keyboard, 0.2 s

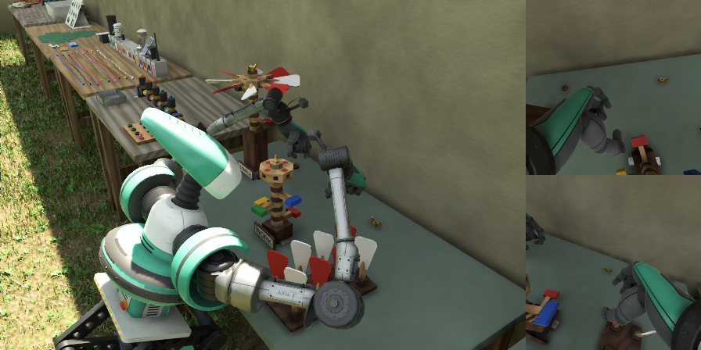R 191 646 1075, -22 91 36, 85 0 53, 32, tips 15 14 124, 14 79 125, 7 43 75, -10 40 66, -21 39 60. L 104 677 1334, 6 89 -46, -60 -33 -72, 30, tips 16 -16 107, 16 -79 111, 7 -44 74, -10 -40 66, -22 -39 59. Base. Camera 1629, -1 48 88, 100 3 0

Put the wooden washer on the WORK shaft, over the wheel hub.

R> x1 L> d12 f37 w33 q12 j3 x5 thumb 0 1 0 index 0 3 -9 middle -1 0 1 ring 0 0 1 little 1 0 0
